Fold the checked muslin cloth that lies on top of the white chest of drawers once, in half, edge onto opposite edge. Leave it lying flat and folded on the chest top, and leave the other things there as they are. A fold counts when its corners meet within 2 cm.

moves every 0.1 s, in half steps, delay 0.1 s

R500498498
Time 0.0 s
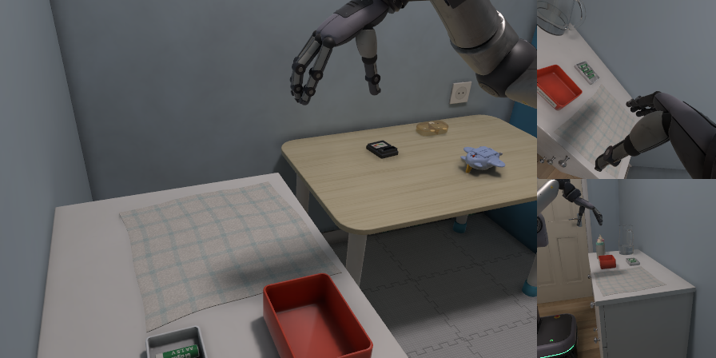C530 R523551392500600500405500469081t513490603i518589604m503590605r489590602e594554430

Rm500499500
Ri498500500m500484499r500491501
Ri496500500m500463488r500464495
Ri496500500m501453468r502446473
Ri497500500m502464463r502456456
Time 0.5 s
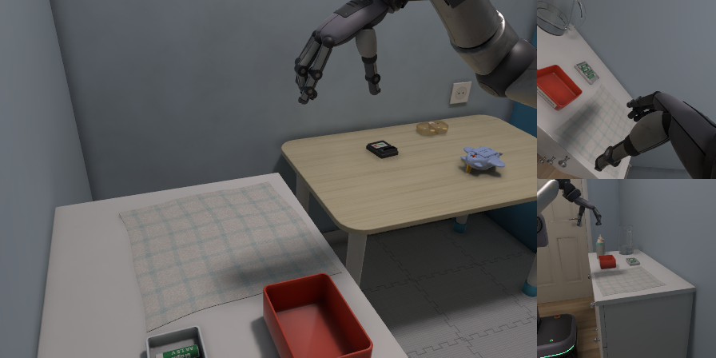C530 R523551392500600500405500469073t513490603i515589604m503562599r489566601e594554430

Rm501484473r502480460
Rm501496488r501497478
Rm500498494
R500500498t500501500m500499496r500500497
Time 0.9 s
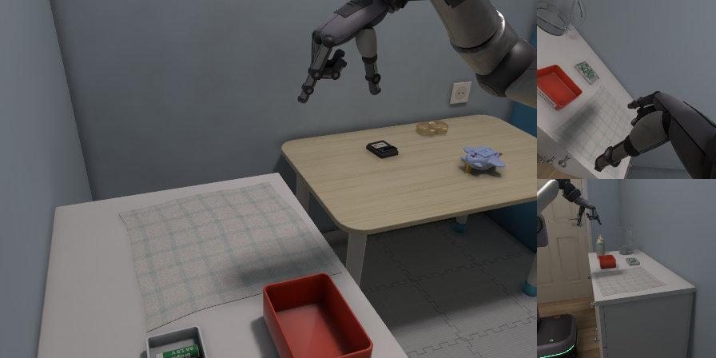C530 R523551392500600500405500469061t513490603i513589604m505537566r492534557e594554430

R478514496504500501500t500508501i500492501m500500497
R442538494508500503500t500511498i500489497
R408560493512500504500t500514492i500487491
R390572492513500504500t500513487i500488487
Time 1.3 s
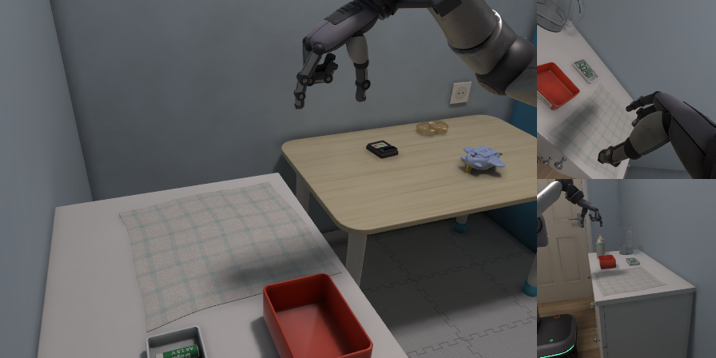C530 R518554392499600502405500469046t513499603i513578603m505537563r491534555e593553430

R384576493515500505500t500510489i500490490
R384578493515500507500t500510493i500490495
R384580493515500507500t501509497i501490498
R383582495515500507500t500504499i500496499
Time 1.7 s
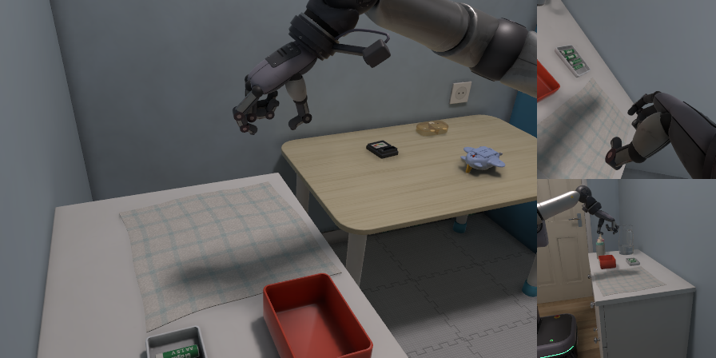C530 R500566391497599510405501469025t513513591i513565592m505537563r491534555e587547427

R385582495515500507500t501511497i502490496m500500498r500500498
R386584493515500507500t500501500i500498500m501500500r500500501
R388584494515500507500m500500501r500500501
R388586494515500507500t500499501m500500501
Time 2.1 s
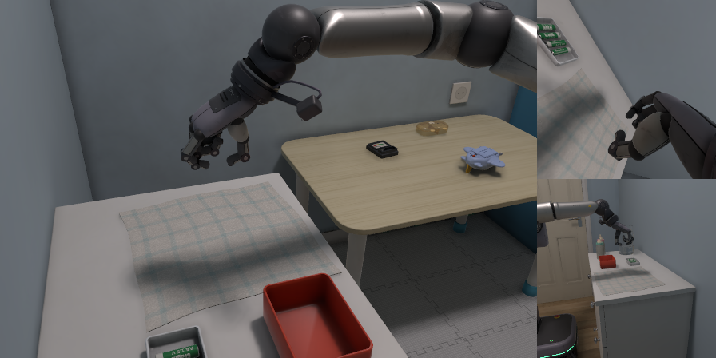C530 R481580391495598518405501469015t514520590i514557590m505537562r491534555e576539419

R391588494515500507500t500506498i501493498m500500499r500500499
R394592493515500509500t500502500i500500501m500500499r501500500
R400596492515500509500r501500500
R406600493515500509500i499504501m500500501r500500501
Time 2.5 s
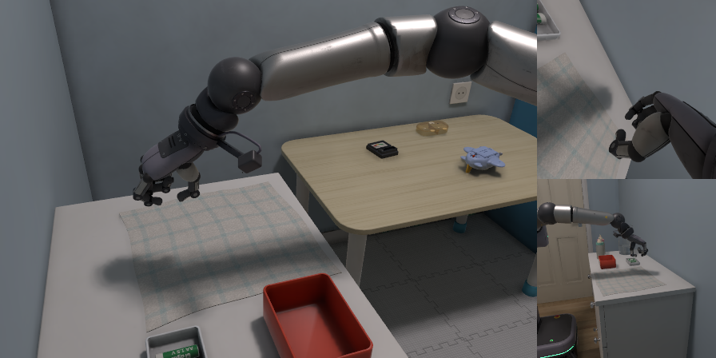C530 R463594390492596526405501469012t514522590i514556591m505537562r492534555e562539405

R424594492513500506500
R448584493513500506500r499500500
R472560495511500506500
R490534496
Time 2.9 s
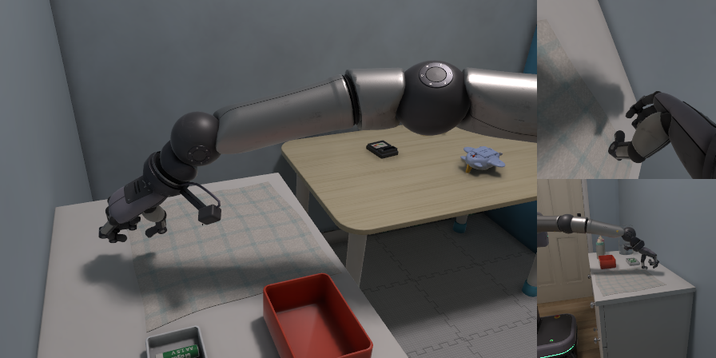C530 R451609390490594533405501469015t514520590i514559591m505537563r491534556e551551387

hold
hold
hold
hold
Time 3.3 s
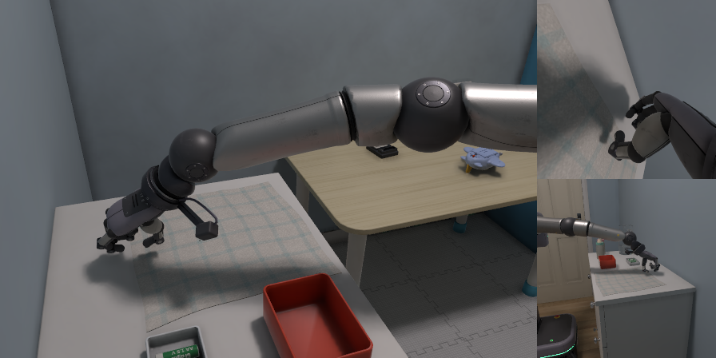C530 R451612389488593535405500469015t514520590i514559591m505537563r491534556e550555383

hold
hold
hold
R502494498
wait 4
R504500499
R504504499
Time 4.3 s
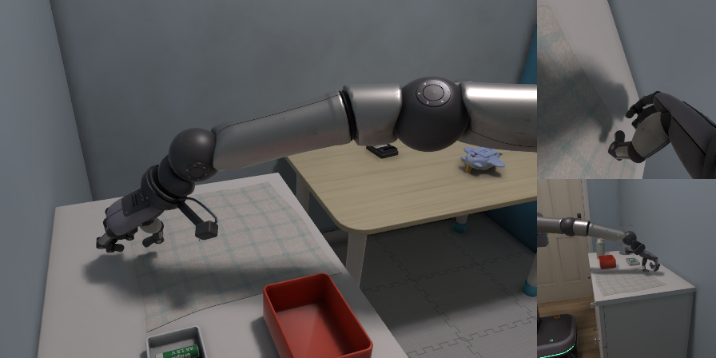C530 R451612389488593535405500469015t514520590i514559591m505537563r491534556e550555383

R504508499
R504512499
R504512499500498500500
R504512499
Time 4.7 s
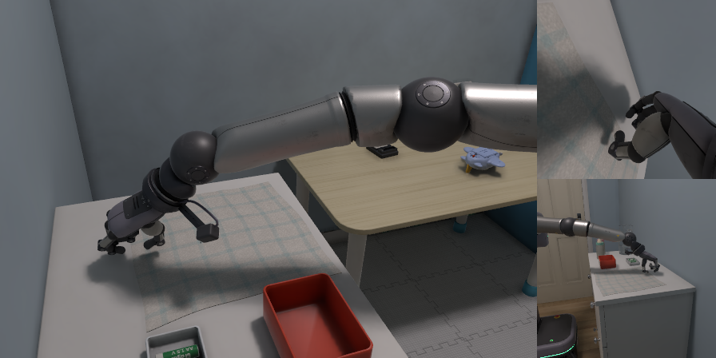C530 R451613389488593535405500469015t514520590i514559591m505537563r491534556e550555383

R504510499
R502510498
R502510498
R502510498
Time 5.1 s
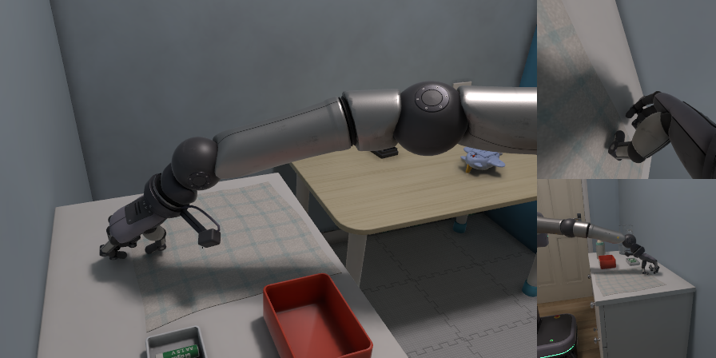C530 R451616389488593535405500468015t514520590i514559591m505537563r491534556e550556383

R502510500
R502498498
Ri500500501
Rt501499501
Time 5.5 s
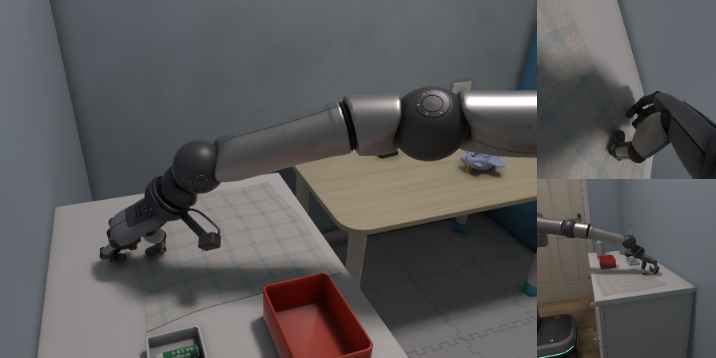C530 R451616389488593535405500468015t514520590i514559591m505537563r491534556e550558382

hold
Ri500501501
R502498500
Rt500502500i500498501
Rt500505500i500495500
hold
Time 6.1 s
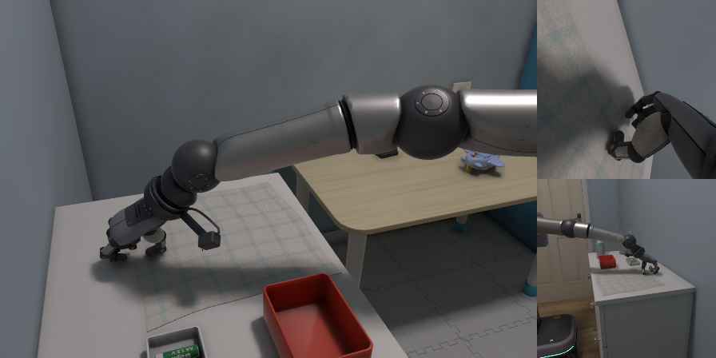C530 R451616389488593535405500468015t514520591i514558592m505537563r491534556e550557382

Ri501494500
Ri501495500
Rt501502500i501495500
Rt500502500i500495500
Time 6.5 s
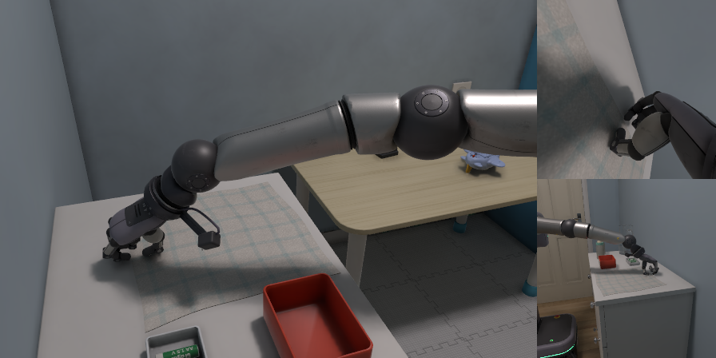C530 R451616389488593535405500468007t514525591i515552592m505537563r491534556e550557382

Rt500503500i500495500
Rt500503500i500495500
Rt500503500i500495500
Rt500504500i500495500
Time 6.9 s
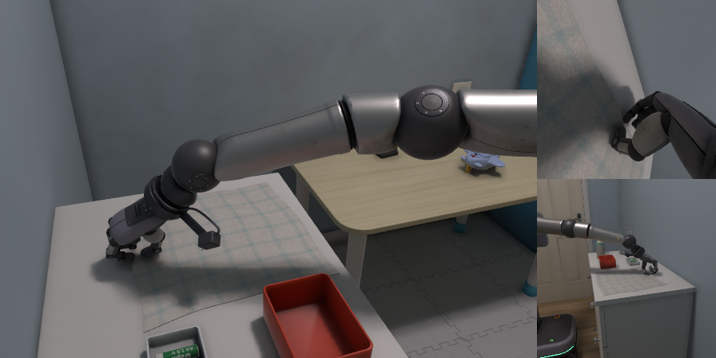C530 R451616389488593535405500468002t514527591i515547592m505537563r491534556e550557382

Rt500504500i500496500
Rt500505500i500496499
Rt501505499i501496498
Rt501505499i501496498
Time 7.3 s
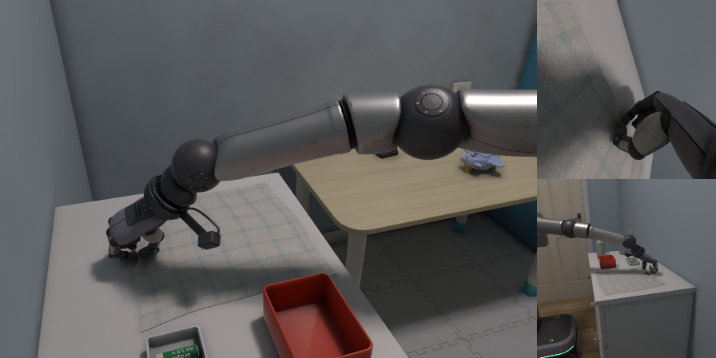C530 R451616389488593535405500468000t514530591i516543592m505537563r491534556e550557382

Rt501503498i501497498m500500499
Rt501505497i501495497m500500497r500500497
hold
Rm500500497
Rm500500497r500500498
Rr500500498
Rm500500497r500500498
Rr500500498
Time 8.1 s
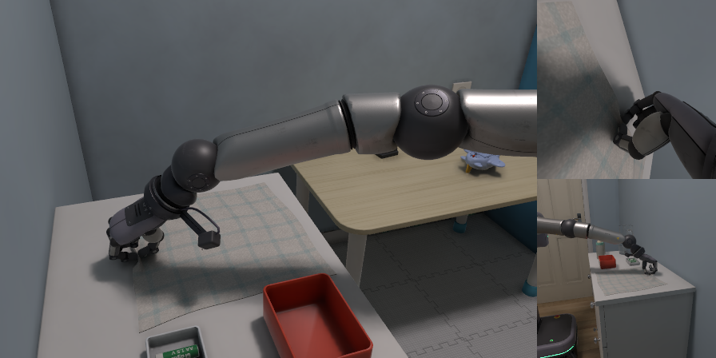C530 R451616389488593535405500468000t514531591i517543592m505537557r491534551e550557382

R502496498m500500497r500501498
R502490498
R502478498m500501499r500501499
R502464500r500501499
R504458501t500503498i500497498
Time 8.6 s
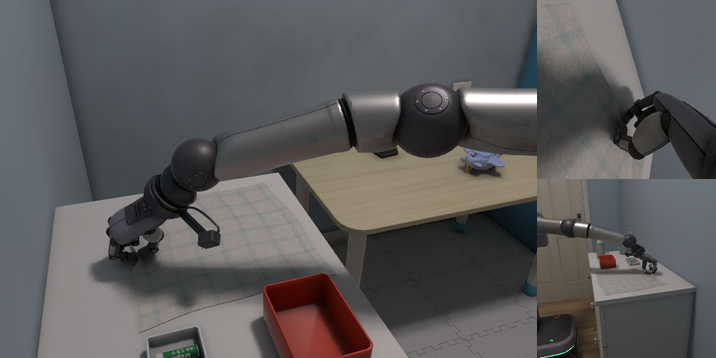C530 R451615389488593535405500468000t514531591i517543592m505537554r491535549e550556383

R504468499m500500501r500500501
Rm500499502
R502492498
hold
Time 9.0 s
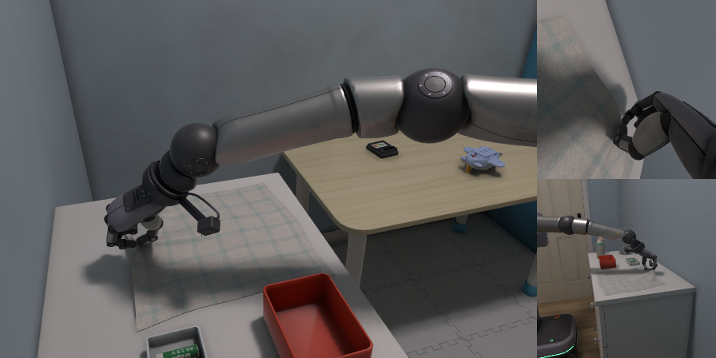C530 R451610389488593535405500468000t514531591i516543591m505537555r491535549e551553385

Rm500500501r500500501
R502496498
R508476501496500499500
R515452505490500500500
R527426510484500499500
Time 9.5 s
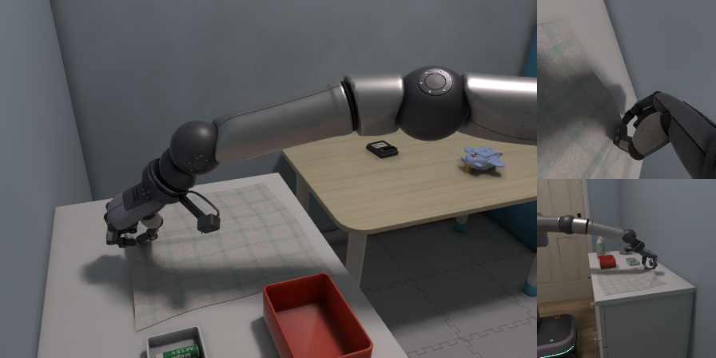C530 R451609389488593534405500468000t514531591i516543591m505537557r491535551e551552385

R538416514480498501500
R550414518480498501500
R561420524480498501500
R572428528480498501500e573472599
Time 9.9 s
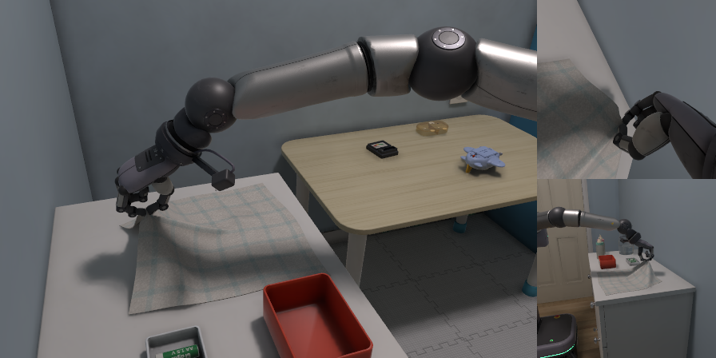C530 R457596392488596524405496468000t514531591i516543591m505537557r491535551e556543396

R584438532478496500500
R593454536477496502500
R601470541477496502500
R603496539477496502500t501504498i501496498
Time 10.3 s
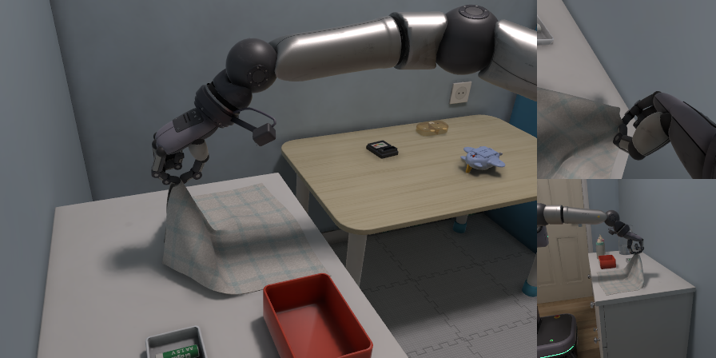C530 R470587397486598513406491467000t514531591i516543591m505537557r491535551e568540412

R601520539477496502500t501505498m500500499r500500499
R593542536477496502500i501495498
R586558532479494503500m500501498r500500498
R574570529481494505500t500504498i499497498
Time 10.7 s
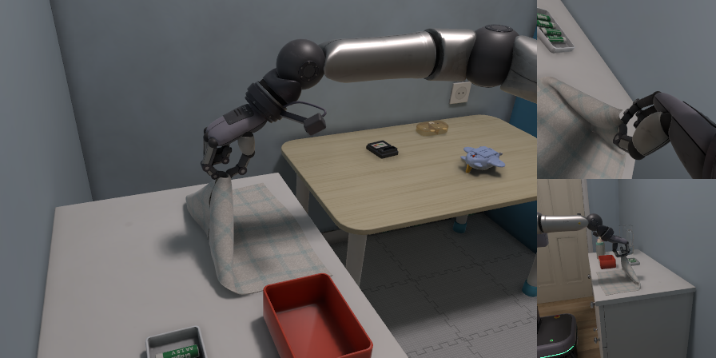C530 R486590403484599500407485466000t515531591i517542592m505537556r491535550e585549426

R567580525483496505500t500503498m499500500r501500500
R561582524487496508500m500499501r500500501
R559580522490498509500
R555570521494498511500m500500501r500500501
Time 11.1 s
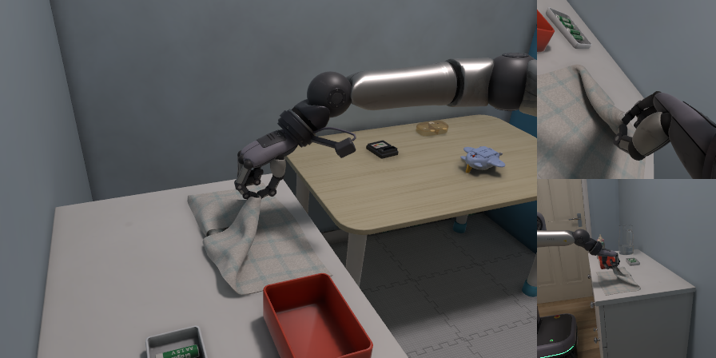C530 R496602408481598490409479466000t514531591i516543591m505537556r492535550e597560431

R552560519496498512500m500500501
R537540512
R521522508
R508508501500500502500
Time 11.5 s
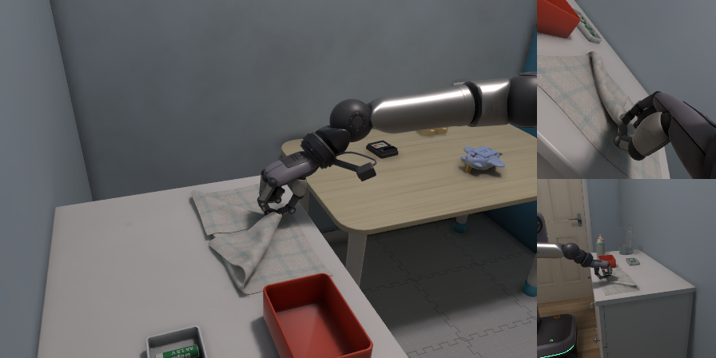C530 R504612411476596488410473465000t514531590i516543591m505537557r492535550e607568432

hold
hold
hold
R500498498
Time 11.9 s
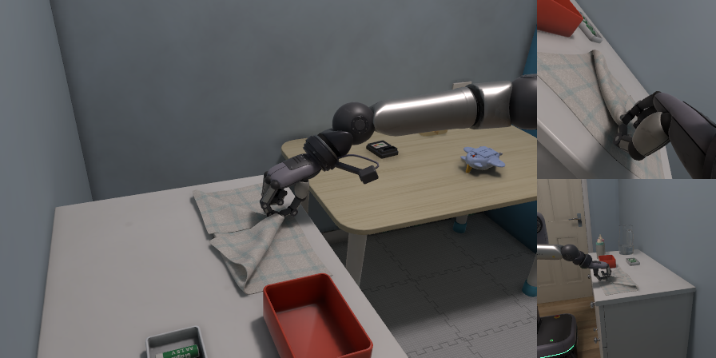C530 R504612411475596488410472465000t514531590i516543591m505536557r492535550e609569432

hold
R498498498
R498500498
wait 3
R502498498t501503499i501498499m500500501r500499501
R504498499t500498500i499504500m500500502r500499502
R508498501t500492501i498512500r500499504
